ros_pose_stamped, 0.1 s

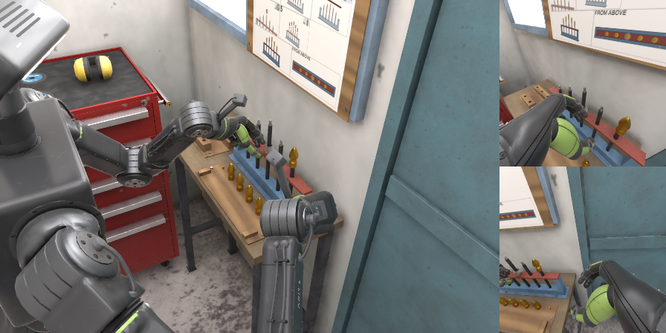R 476 -137 240, 12 67 -73, 98 -18 0, 40, tips 15 19 124, 24 75 125, 6 74 125, -10 40 66, -22 39 60. L 528 126 211, 53 -34 -77, -54 -84 0, 37, tips 16 -21 124, 24 -73 125, 7 -73 125, -10 -40 65, -22 -39 59. Base. Camera 78 -614 818, 39 69 -61, 87 -49 1
right_pose: {position: {x: 0.4757, y: -0.1369, z: 0.2397}, orientation: {x: -0.716, y: -0.596, z: -0.280, w: 0.233}}
right_gripper: {position: 0.0403}
right_thumb: {thumb_x: 0.0155, thumb_y: 0.0189, thumb_z: 0.1242}
right_index: {index_x: 0.0239, index_y: 0.0745, index_z: 0.1249}
right_middle: {middle_x: 0.0063, middle_y: 0.0740, middle_z: 0.1248}
right_ring: {ring_x: -0.0097, ring_y: 0.0402, ring_z: 0.0661}
right_little: {little_x: -0.0216, little_y: 0.0386, little_z: 0.0598}
left_pose: {position: {x: 0.5282, y: 0.1256, z: 0.2114}, orientation: {x: 0.903, y: -0.267, z: 0.322, w: 0.093}}
left_gripper: {position: 0.0371}
left_thumb: {thumb_x: 0.0156, thumb_y: -0.0206, thumb_z: 0.1243}
left_index: {index_x: 0.0240, index_y: -0.0726, index_z: 0.1251}
left_middle: {middle_x: 0.0068, middle_y: -0.0727, middle_z: 0.1255}
left_ring: {ring_x: -0.0097, ring_y: -0.0405, ring_z: 0.0654}
left_little: {little_x: -0.0215, little_y: -0.0394, little_z: 0.0592}
base: {forward: 0.0000, left: 0.0000, turn_left: 0.000}

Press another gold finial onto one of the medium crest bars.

right_pose: {position: {x: 0.4756, y: -0.1366, z: 0.2395}, orientation: {x: -0.716, y: -0.596, z: -0.279, w: 0.233}}
right_gripper: {position: 0.0410}
right_thumb: {thumb_x: 0.0156, thumb_y: 0.0188, thumb_z: 0.1243}
right_index: {index_x: 0.0239, index_y: 0.0746, index_z: 0.1249}
right_middle: {middle_x: 0.0063, middle_y: 0.0740, middle_z: 0.1247}
right_ring: {ring_x: -0.0097, ring_y: 0.0402, ring_z: 0.0662}
right_little: {little_x: -0.0214, little_y: 0.0386, little_z: 0.0599}
left_pose: {position: {x: 0.5099, y: 0.1634, z: 0.1859}, orientation: {x: 0.895, y: -0.289, z: 0.324, w: 0.105}}
left_gripper: {position: 0.0375}
left_thumb: {thumb_x: 0.0157, thumb_y: -0.0207, thumb_z: 0.1243}
left_index: {index_x: 0.0240, index_y: -0.0730, index_z: 0.1253}
left_middle: {middle_x: 0.0068, middle_y: -0.0730, middle_z: 0.1255}
left_ring: {ring_x: -0.0098, ring_y: -0.0408, ring_z: 0.0650}
left_little: {little_x: -0.0213, little_y: -0.0394, little_z: 0.0590}
base: {forward: 0.0000, left: 0.0001, turn_left: 0.000}
